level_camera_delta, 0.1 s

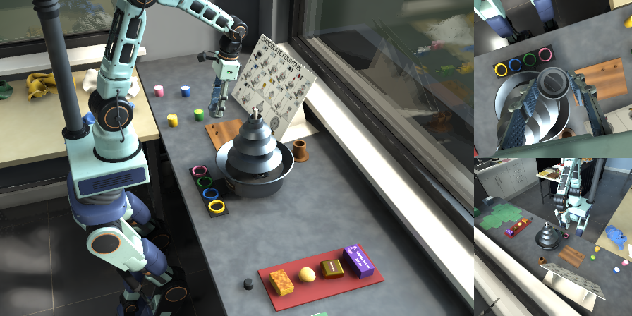R -70 948 1496, -21 97 -6, -28 0 96, 56. Base. Camera 1971, 0 62 79, 100 0 0

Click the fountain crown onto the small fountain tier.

R536455480500500500490 B500500500
